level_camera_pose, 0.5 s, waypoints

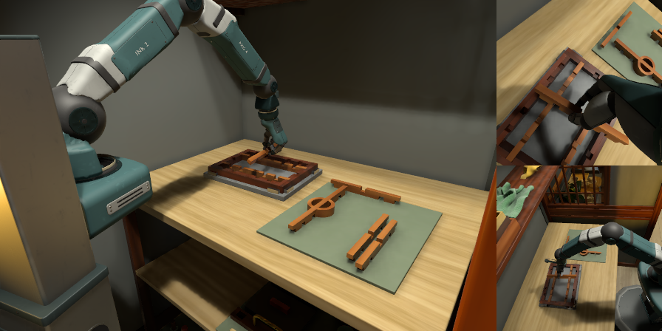R 59 350 1055, -35 79 51, 66 59 -46, 3, tips 15 34 124, 16 58 125, 7 45 63. Base. Camera 452, -1 36 93, 100 3 0
R515588514465579551566559454003t500500500i500500500m500500500 B500500500

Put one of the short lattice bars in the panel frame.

R500592533460579547560561449000t501515495i503485494
